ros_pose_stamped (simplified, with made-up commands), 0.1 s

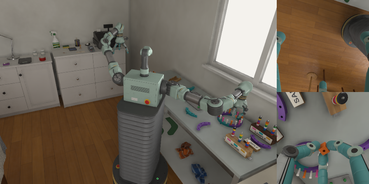R 63 -703 181, 0 1 -100, 16 99 1, 16, tips 0 -15 147, 14 9 147, -15 9 147. L 497 414 399, 0 0 -100, 0 -100 0, 142, tips 0 82 147, 71 -41 147, -71 -41 147. Base. Camera -1323 -427 1044, 82 29 -49, 34 -94 2
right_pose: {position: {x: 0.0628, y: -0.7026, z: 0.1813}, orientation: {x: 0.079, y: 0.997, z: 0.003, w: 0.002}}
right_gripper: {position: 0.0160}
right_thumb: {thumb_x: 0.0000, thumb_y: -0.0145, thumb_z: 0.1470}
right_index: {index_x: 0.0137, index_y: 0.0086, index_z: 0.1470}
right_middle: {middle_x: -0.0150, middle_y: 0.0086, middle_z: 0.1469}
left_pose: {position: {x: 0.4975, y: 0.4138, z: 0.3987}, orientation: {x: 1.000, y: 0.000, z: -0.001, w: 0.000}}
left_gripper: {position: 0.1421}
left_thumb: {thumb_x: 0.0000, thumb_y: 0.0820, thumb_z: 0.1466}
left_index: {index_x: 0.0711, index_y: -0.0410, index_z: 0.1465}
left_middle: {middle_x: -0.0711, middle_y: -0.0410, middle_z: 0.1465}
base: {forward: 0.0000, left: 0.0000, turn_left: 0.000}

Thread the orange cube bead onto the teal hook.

right_pose: {position: {x: 0.0007, y: -0.7230, z: 0.1898}, orientation: {x: 0.113, y: 0.994, z: 0.003, w: 0.002}}
right_gripper: {position: 0.0008}
right_thumb: {thumb_x: 0.0000, thumb_y: -0.0105, thumb_z: 0.1450}
right_index: {index_x: 0.0091, index_y: 0.0070, index_z: 0.1450}
right_middle: {middle_x: -0.0099, middle_y: 0.0058, middle_z: 0.1447}
left_pose: {position: {x: 0.4977, y: 0.4140, z: 0.3986}, orientation: {x: 1.000, y: 0.000, z: -0.001, w: 0.000}}
base: {forward: -0.0001, left: 0.0000, turn_left: 0.000}
